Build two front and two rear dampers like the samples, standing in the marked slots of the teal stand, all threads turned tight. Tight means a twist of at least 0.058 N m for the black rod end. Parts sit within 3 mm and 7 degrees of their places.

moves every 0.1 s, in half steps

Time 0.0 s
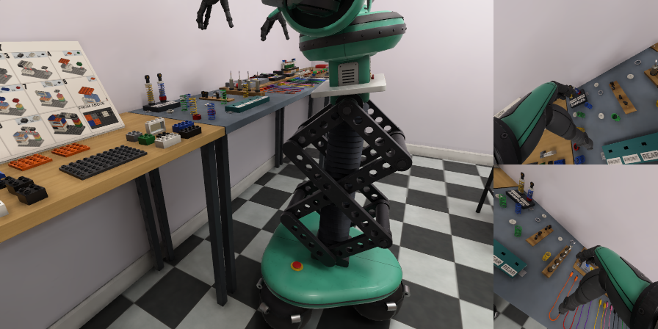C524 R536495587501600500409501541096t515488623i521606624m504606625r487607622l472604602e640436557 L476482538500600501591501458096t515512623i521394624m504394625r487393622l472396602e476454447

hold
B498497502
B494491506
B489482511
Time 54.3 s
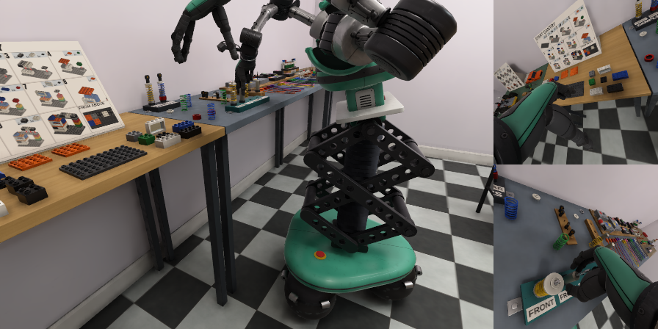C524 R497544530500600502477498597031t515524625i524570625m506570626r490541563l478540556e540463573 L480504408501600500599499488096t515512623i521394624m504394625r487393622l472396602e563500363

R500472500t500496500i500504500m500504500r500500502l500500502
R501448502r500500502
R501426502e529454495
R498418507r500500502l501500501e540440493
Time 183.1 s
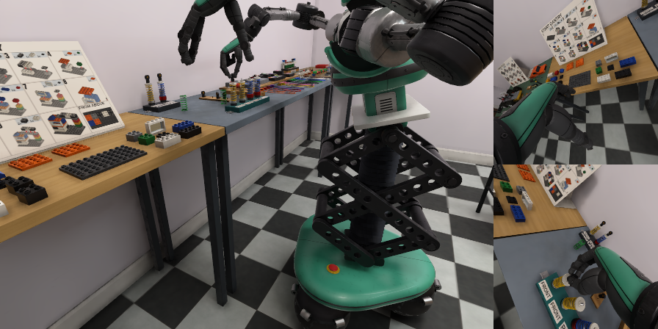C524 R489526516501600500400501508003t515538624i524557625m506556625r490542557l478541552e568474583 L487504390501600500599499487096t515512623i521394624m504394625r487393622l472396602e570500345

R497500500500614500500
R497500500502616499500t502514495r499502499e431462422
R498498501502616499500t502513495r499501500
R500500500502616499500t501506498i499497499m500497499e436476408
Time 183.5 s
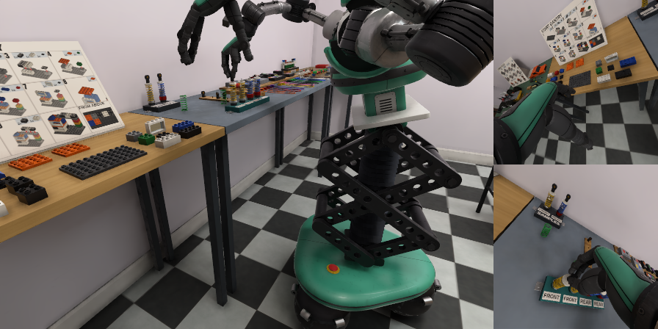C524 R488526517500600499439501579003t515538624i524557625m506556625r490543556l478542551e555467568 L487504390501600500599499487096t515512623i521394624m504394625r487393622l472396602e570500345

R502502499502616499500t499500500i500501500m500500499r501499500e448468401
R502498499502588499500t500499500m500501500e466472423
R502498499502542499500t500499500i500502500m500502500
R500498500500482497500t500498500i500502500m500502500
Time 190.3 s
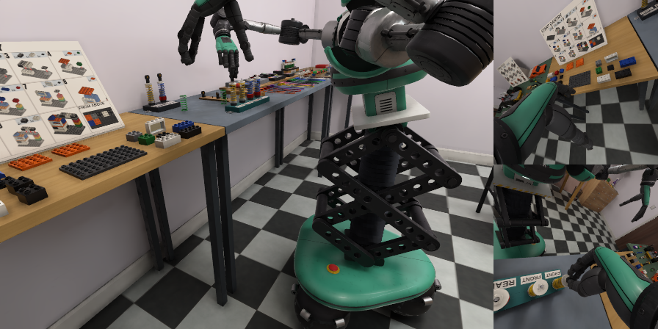C524 R489526517501600500531500405005t515534625i525554627m506554626r490541566l479539559e551490573 L487504390501600500599499487096t515512623i521394624m504394625r487393622l472396602e570500345

R500502500502534499500t501505498i498495498m500499499
R500502500501578502500t501512496i498493497m500497497r500500498l500500498
R501500502501606502500t502518494i498492497m500496496r500500497e572486561
R503498500500614500500m499494497l501500497
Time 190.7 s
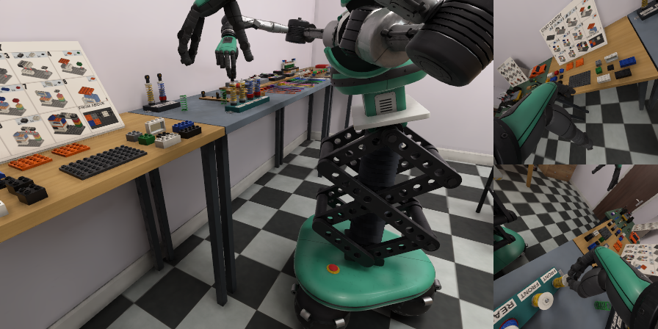C524 R489527517501600502475502403003t514535624i524552626m507555625r490541564l479539557e560489581 L487504390501600500599499487096t515512623i521394624m504394625r487393622l472396602e570500345

R502498499498610501500m499493497r500500497e565466539
R500498497500604503500t503515495r500500497l501501498
R500498497500600503500l500500498
R500498497498600501500r500500497l500500498e517456500
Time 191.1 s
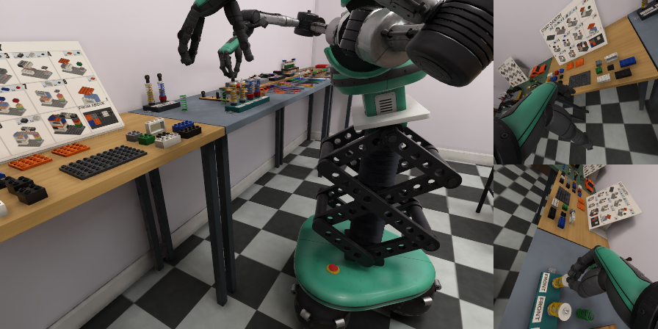C524 R489527516501600501416501446003t514535624i523552626m506554625r490540561l479540555e570482586 L487504390501600500599499487096t515512623i521394624m504394625r487393622l472396602e570500345

R499498498498602501500
R499500498500606500500r500501497l500501498
R499500498501612502500e456454455
R499498498501614502500
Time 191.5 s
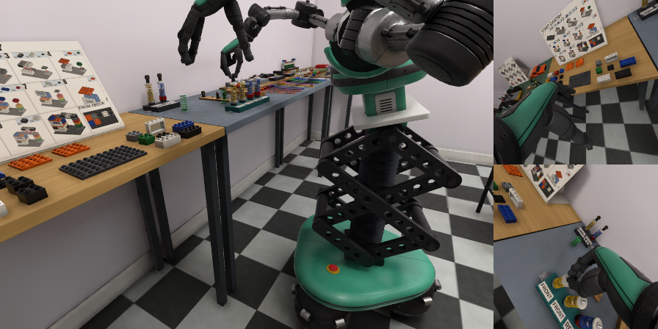C524 R488527516501600500402501520003t514535624i523552626m506554625r490541558l479541553e567473581 L487504390501600500599499487096t515512623i521394624m504394625r487393622l472396602e570500345

R497498500500616500500r499501498l500501498e433458425
R498498501502616499500
R500500500502616499500t502511497i499495498m500495498r500501499l500500499e434476412
R502500499502614499500t501503499i500499499m500499499r500500501l500499501e442476406
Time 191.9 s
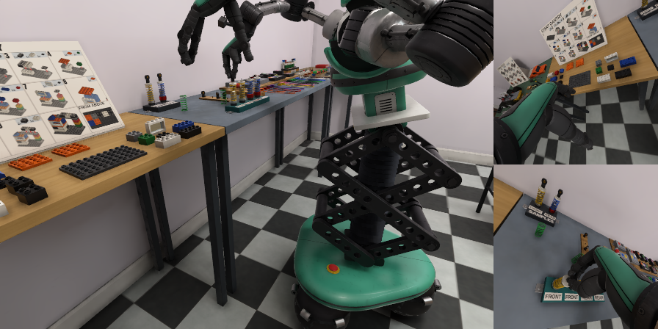C524 R488527517500600499448500585004t514535624i524552626m506554625r490542556l478541551e553466566 L487504390501600500599499487096t515512623i521394624m504394625r487393622l472396602e570500345

R502498499500604497500t500499500i500501500m500501500r501499501e460460405
R502498499500564497500t500499500i500501500m500501500
R502498499502514499500t500498500i500502500m500502500
R503500500502454499500t500498500i500503500m500502500e521490524
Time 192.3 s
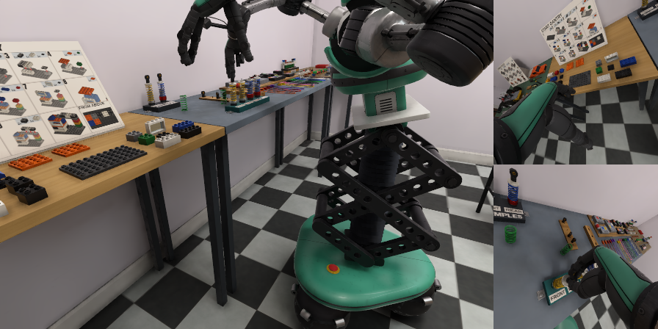C524 R488527516500600500478500598008t514533624i524554625m506557625r491541557l478540552e548461554 L487504390501600500599499487096t515512623i521394624m504394625r487393622l472396602e570500345

R500498500499410498500t501494500i500508500m500508500r500500502l501500502
R503498500499390498500t501493500i500512500m500510500r499500504l501499504
R504498499500386500500t501495500r499499503l500499503
R502500499500386500500t500499500r499501504
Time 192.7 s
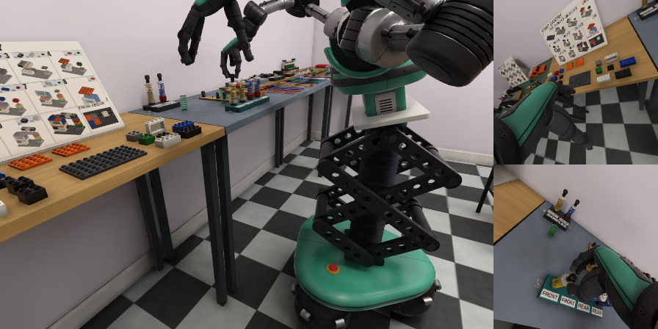C524 R488526516501600501416501554025t515526624i524566625m506566625r490540561l478539555e558462568 L487504390501600500599499487096t515512623i521394624m504394625r487393622l472396602e570500345

R502500499498386501500m500501500r500500504l500500502e564542582
R503500500497388500500t500501500
R503498500498392501500r500500502
R501500502498398501500r500500502l501500502e532548539
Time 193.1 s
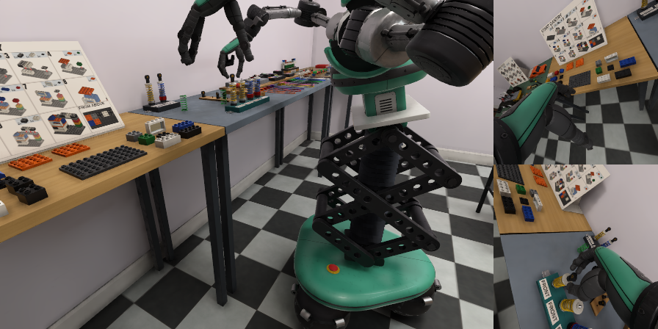C524 R489526516501600501403501478025t515527624i524567625m506567625r490541564l478539557e570471583 L487504390501600500599499487096t515512623i521394624m504394625r487393622l472396602e570500345

R500500503497402500500
R498498501497404500500r500499501
R498498501497402500500l500500501e475566504
R500500503499400498500
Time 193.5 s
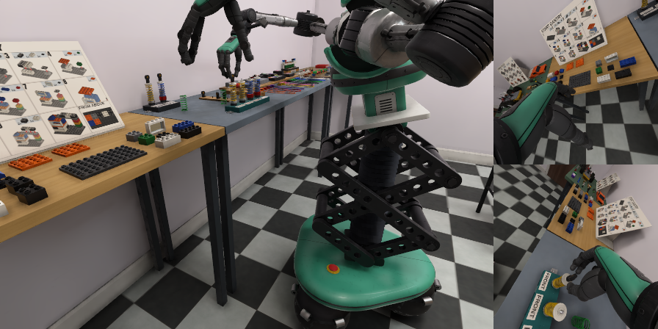C524 R489526516501600501440501420025t515527624i524567625m506567625r490540566l479539559e570482586 L487504390500600500599500487096t515512623i521394624m504394625r487393622l472396602e570500345

R500502503499394498500
R500502500500388500500t500504500i500495500m500496500
R500500500498384501500m500495500
R500500500497402500500t500504500i500494500m500495500e432508441
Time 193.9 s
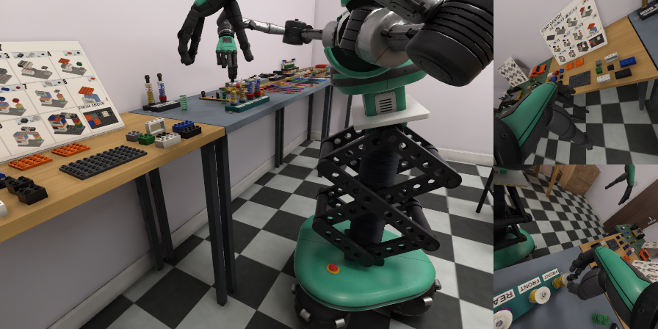C524 R488526517500600500515500401018t515530624i524563626m506563625r490540566l479539559e556490578 L487504390501600500599499487096t515512623i521394624m504394625r487393622l472396602e570500345

R502500499499444498500t500504500i500494500m500495500
Rt500504500i500494500m500495500
Rt500504500i500494500m500495500
Rt500504500i500494500m500495500
